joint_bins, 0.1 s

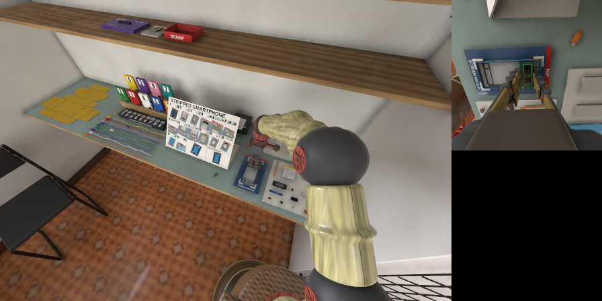R joints -34 25 25 81 0 49 -65, 556 358 852, 0 1 -100, 99 15 0, 29. Torso joints 126. Camera 42 235 1609, 52 31 -79, 52 -86 0

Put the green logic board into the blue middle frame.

128 128 129 128 128 127 128 50 128
